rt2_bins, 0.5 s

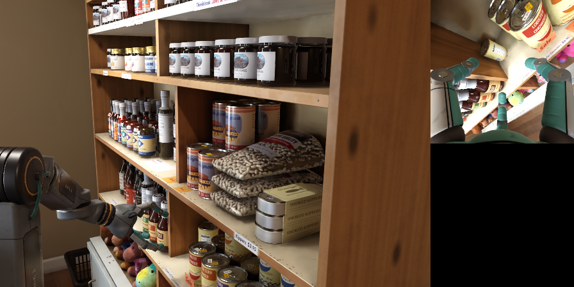R 427 252 137, 86 1 -50, -50 -8 -86, 90, tips 0 -54 147, 46 26 147, -46 27 147. Camera 58 -724 622, 49 85 -21, 87 -50 0

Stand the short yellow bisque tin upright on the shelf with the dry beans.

0 142 134 113 86 114 185 92 128 128 128 128 128 128 128 128 128
